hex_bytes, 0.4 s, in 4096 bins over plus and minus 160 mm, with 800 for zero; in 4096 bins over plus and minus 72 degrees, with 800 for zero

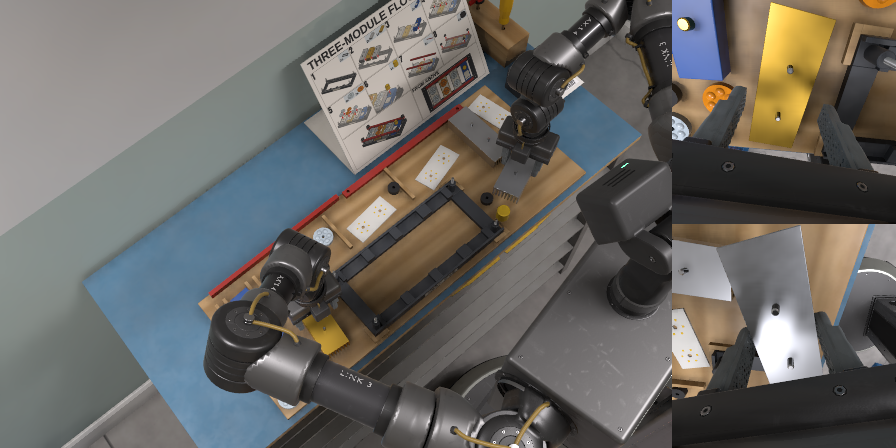R 270 1390 794, -1 100 0, 87 1 -49, 56. L -161 1420 489, 0 100 0, 84 0 55, 69. Base. Camera 1499, -8 90 43, 100 9 0

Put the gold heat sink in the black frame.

3DA5BC78F7FA7F34C8957800800800800800800603800800800
